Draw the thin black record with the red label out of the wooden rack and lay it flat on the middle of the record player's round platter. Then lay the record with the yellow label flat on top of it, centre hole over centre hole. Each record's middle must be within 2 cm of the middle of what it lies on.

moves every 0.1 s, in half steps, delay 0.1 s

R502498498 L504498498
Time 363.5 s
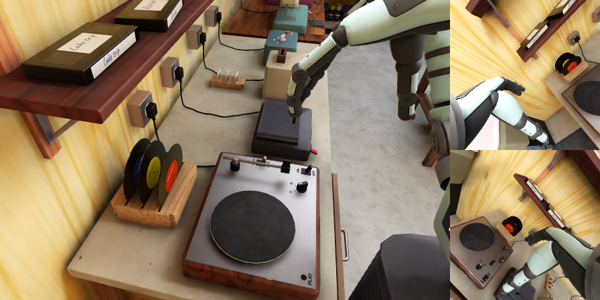C541 R564549387500600499401500515081t513490603i518589604m503590605e621548434 L526536313500600500599500485081t513510603i518411604m503411605e574543262

R500504498 L500504498
R498518498e486522504 L498516500e496516502
R486540502500500496500e474542503 L496532500500500498500e496532502
R468564504499500492500e464556506 L492546499e494542499
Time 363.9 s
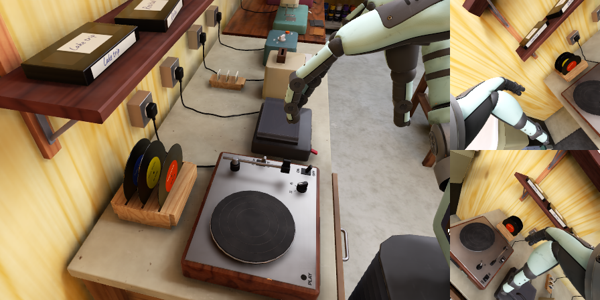C541 R563554387501600499401501515081t513490603i518589604m503590605e619553435 L526540313501600500599499485081t513510603i518411604m503411605e573547261

R454582505499500492500e459562511 L494554501e493544489
R460576505499500492500e461562509 L500548498e491544493
R468568504499500492500e462558505 L504538498e492544499
R472564503499500492500e462556505 L508534497e490544503
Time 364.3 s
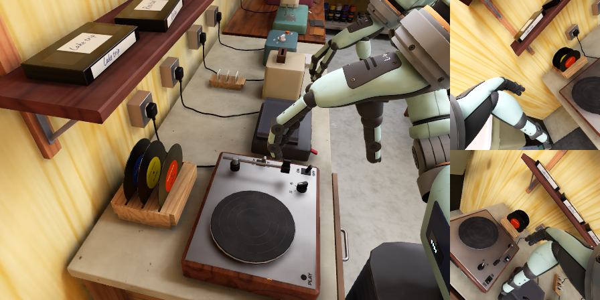C541 R553572389508600498401508515081t513490603i518589604m503590605e610566437 L524552313501600500599499485081t513510603i518411604m503411605e572556260

R470566504499500492500e460560505 L508534497e482548504
R464572504499500492500e459562507 L506536499e470556506
R462572505499500492500e459562507 L502538500e463560509
R466568504497500492500e460560505 L492542499500500498500e461560513
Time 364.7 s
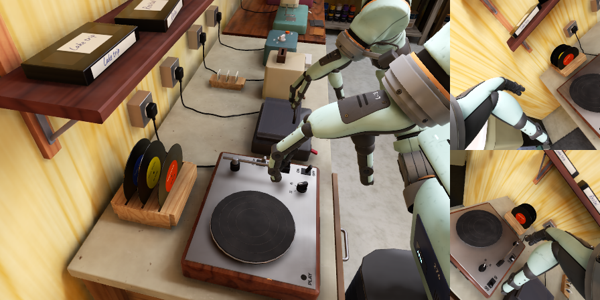C541 R545589390514599497402515515081t513490603i518589604m503590605e602579438 L524561313501600500599499485081t513510603i518411604m503411605e567568260

R476554503499500494500e466556500 L484542500500500496500e468556518
R490528501e477536497 L488526501500500496500e480538519
R500504500500500500500
hold
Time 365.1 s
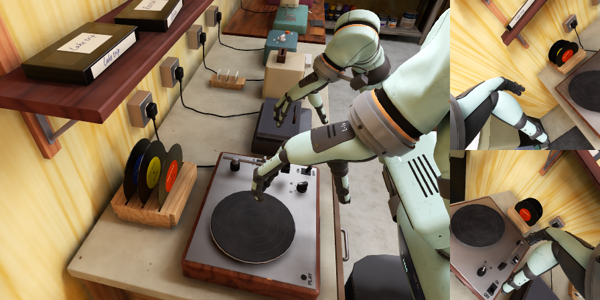C541 R541596391517598497403518515081t513490603i518589604m503590605e597587438 L521567314503600500599497485081t513510603i518411604m503411605e563576263

hold
hold
L494506501
L485514508506500499500t500494501i500506501m500506500
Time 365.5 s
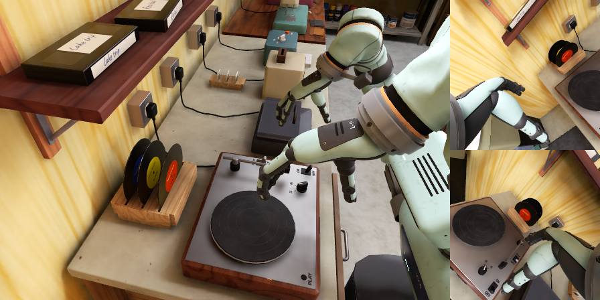C541 R542596391517598497403517515081t513490603i518589604m503590605e597587439 L522567314503600500599497485081t513510603i518411604m503411605e563576263

R502498498 L476524515514500498500t500489501i500511501m500512500
L463540525520502498500t500489501i500512501m500512500
L450556534526502499500t500488500i500511500m500512500
L438564540532502498500t500489500i500511500m500512500
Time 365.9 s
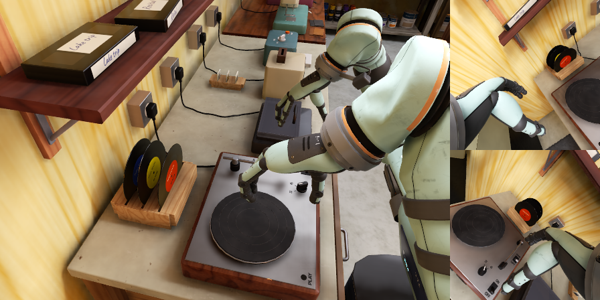C541 R542596391517598497403517515081t513490603i518589604m503590605e597587438 L513576320504599514599498484062t513498605i518424606m503423605e554583260

L435568542534502496500t500489500i500511500m500512500
L435570542534502496500t500496500i500502500m500502500
L437570544534502498500t501486498i500507499m500504499
L437568544534502498500t500497500i500503500m500503500
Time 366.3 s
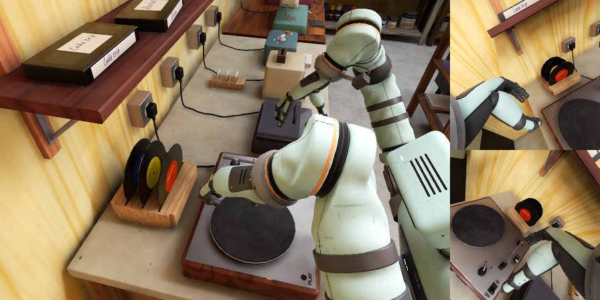C541 R542596390517598497403517515081t513490603i518589604m503590605e597587438 L498592331507592538598500482043t513488604i518433605m503432605e541598256

R502498500 L435568544534502498500t500495499i500506499
L433570546534500498500t501487497i500511498m500507499
L433568548534500498500t500502500i500499500m500501500
L432566551534502498500m500499500
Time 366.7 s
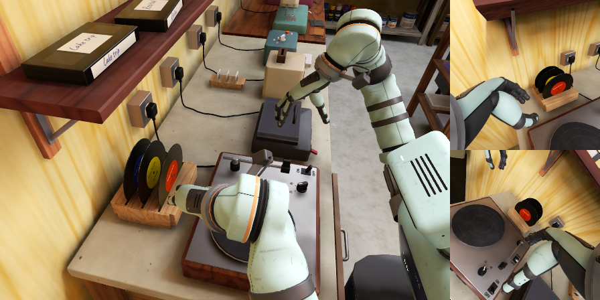C541 R542596391517598497403517515081t513490603i518589604m503590605e597587439 L483606342509580560598503481025t514478603i518442604m504438605e533613256

L432564553534502498500
L432560555532502496500
L430556557530500496500
L433548559528500499500
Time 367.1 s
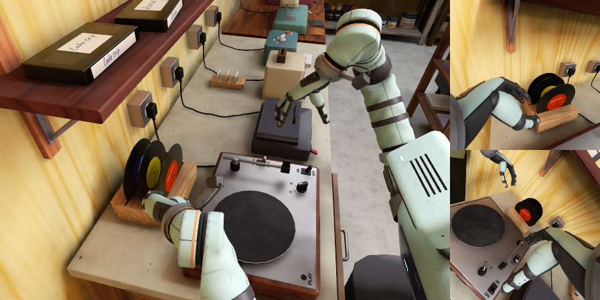C541 R542596391517598497403517515081t513490603i518589604m503590605e597587439 L468619354513563577598504480038t513486604i518436605m504436605e526628264

L440538556524500499500
L457528543518500500500
L473516529510500501500
L488506514506498499500
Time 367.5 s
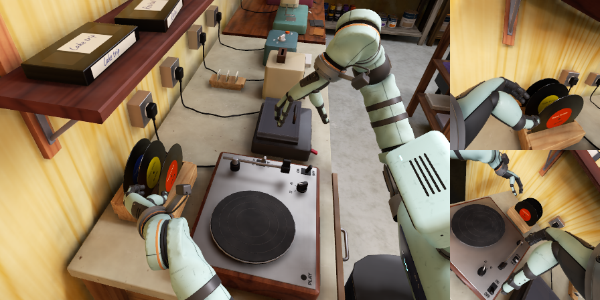C541 R542597391517598497403517515081t513490603i518589604m503590605e597587439 L457626364514552584598506480038t513486604i518436605m504436605e525635276

L498498504
hold
hold
hold
hold
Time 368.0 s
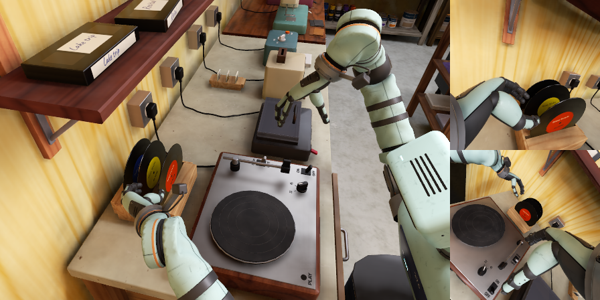C541 R542597391517598497403517515081t513490603i518589604m503590605e597587439 L456626365513551585598506481038t513486604i518436605m504436605e525635278

L506496497
L507492495
hold
hold
hold
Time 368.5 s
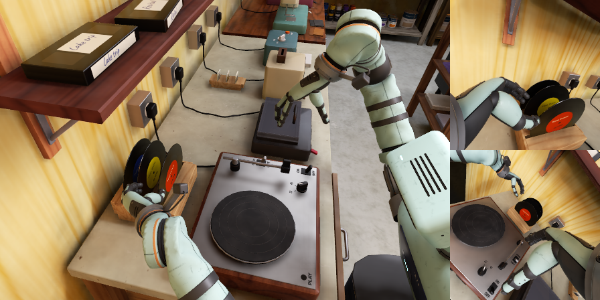C541 R542596391517598497403517515081t513490603i518589604m503590605e597587439 L457625365513551585598506481038t513486604i518436605m504436605e525635277

L507502507t500496500i500504500m500504500
L510508515t500495500i500505500m500505500
L513512521t500495500i500505500
L513512523t500496500i500505500m500505500
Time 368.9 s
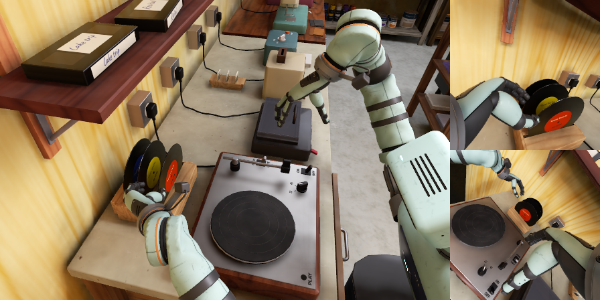C541 R542597391517598497403517515081t513490603i518589604m503590605e597587439 L458627367513551585598506481031t513482604i518439605m504439605e524636278

L511512523500500502500t500497500i500505500m500505500
L509512523t500497500i500505500
L509510521t499497500i500505500m500505500
L508508515t499497500i500505500m500505500
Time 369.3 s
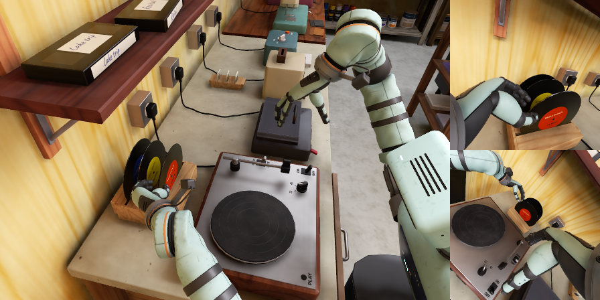C541 R542597391517598497403517515081t513490603i518589604m503590605e597587439 L459630373513551585598507481022t513479604i518445605m504445605e525637281

L507504509t500496500i500505500m500505500
L507502507t500496500i500505500m500505500
Lt500496500i500505500m500505500
Lt500496500i500505500m500505500
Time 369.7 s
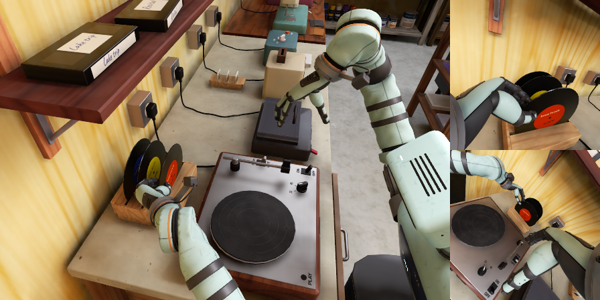C541 R542597391517598497403517515081t513490603i518589604m503590605e597587439 L460632376513551585598507481012t513475604i518451605m504451605e525638282

Lt500496500i500506500m500505500
Lt500496500i500505500m500505500
Lt500496500m500504500
Lt500496500
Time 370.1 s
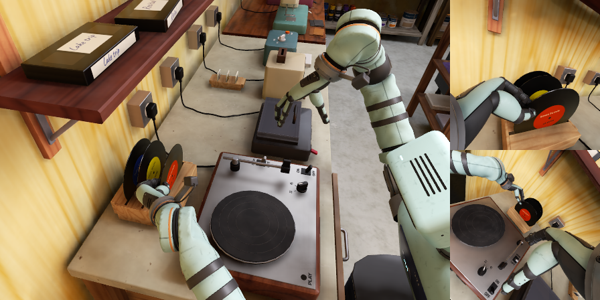C541 R542597391517598497403517515081t513490603i518589604m503590605e597587439 L460632375513551585598507481002t513470604i518456606m504456606e525638282

Lt500499500i500503499m500501499
Lt501489496i499509496m500504497
Lt502479490i498516492m501508495
Lt503472486i498520490m501510495
L503494496t503474486
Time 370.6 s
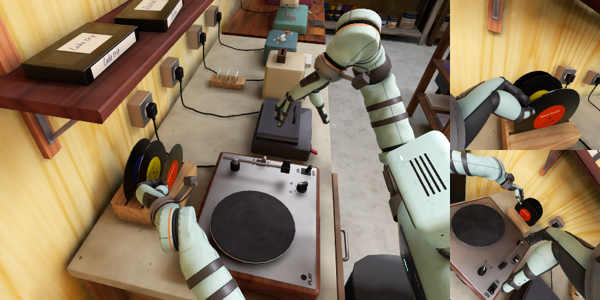C541 R542597391517598497403518515081t513490603i518589604m503590605e597587439 L460632376513551585598507481000t513468604i518459605m504457605e525638282

L503480494506500499500
L503464494514500498500i498519490m498509495
L505450491520498496500
L507440489526498497500
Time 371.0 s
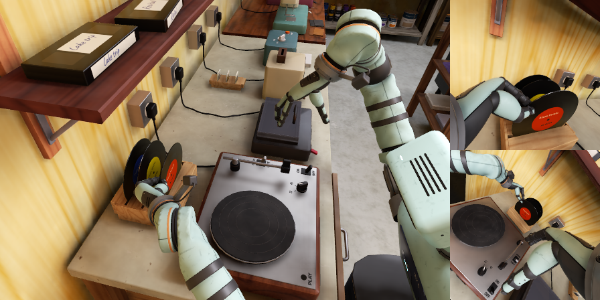C541 R542597391517598497403517515081t513490603i518589604m503590605e597587439 L460627375513545588598507482000t513468604i517459605m505458605e525637281

L514440484527500503500
L522448479523504509500
L535466474519508520500
L545484470512510531500
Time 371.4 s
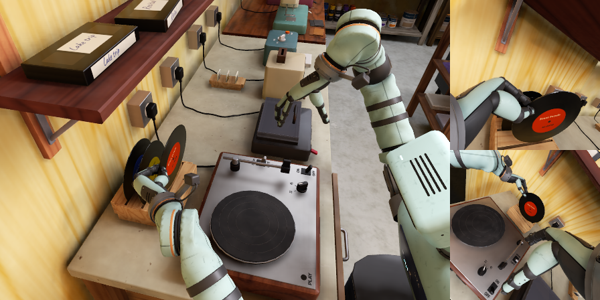C541 R542597391517598497403517515081t513490603i518589604m503590605e597587439 L463615372513529595597514482000t512468603i518459605m504458605e524640274

L549492468508510535500e502540449
L550494468508512535500e505540455
L553494469508514535500e506544463
L553494471508512535500t505474487
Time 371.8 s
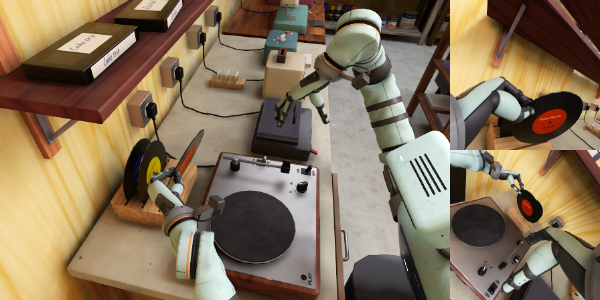C541 R542596391517598497403517515081t513490603i518589604m503590605e597587439 L473613365513526596589540477000t512468603i518459605m504458605e525648263

L549498472508512535500
L549498472508512535500
L549502472508512535500
L547506472508514535500
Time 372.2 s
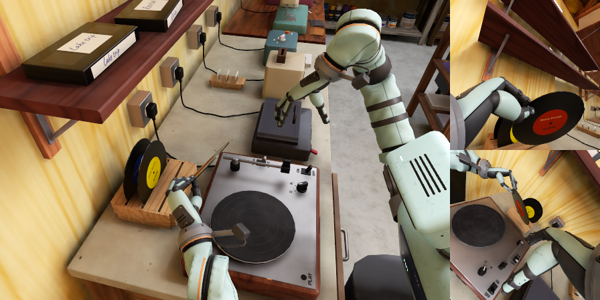C541 R542596391517598497403517515081t513490603i518589604m503590605e597587439 L483613359514524596573563473000t513468604i518459605m504458605e527659258

L545512474508514535500
L545514474508512535500
L545516474508512535500
L543518475508512535500
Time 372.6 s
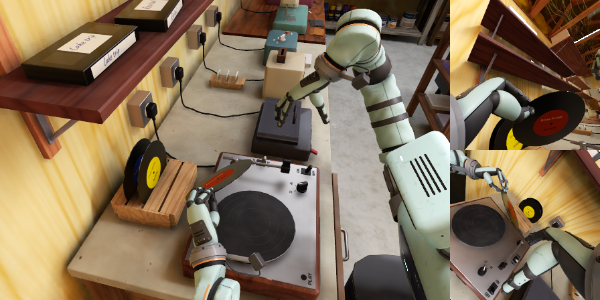C541 R542597391517598497403518515081t513490603i518589604m503590605e597587439 L493616353516523596551581472000t513468604i518459605m504458605e531673260

L543520475508512535500
L544520477509514537500
L544520477509514537500
L542520477508512535500
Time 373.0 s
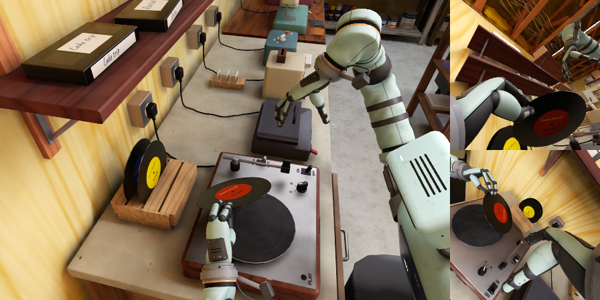C541 R542596391517598497403517515081t513490603i518589604m503590605e597587439 L502621347519522596524593474000t513468604i518459605m504458605e536685264

L540518477508512533500
L536516480508512529500
L528512484507510523500
L519508490504506516500
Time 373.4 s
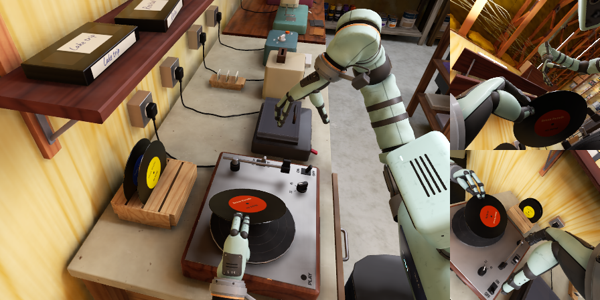C541 R542596391517598497403517515081t513490603i518589604m503590605e597587438 L509625343521521596501598479000t513468603i518459605m504458605e540691267

L509502495
hold
hold
hold
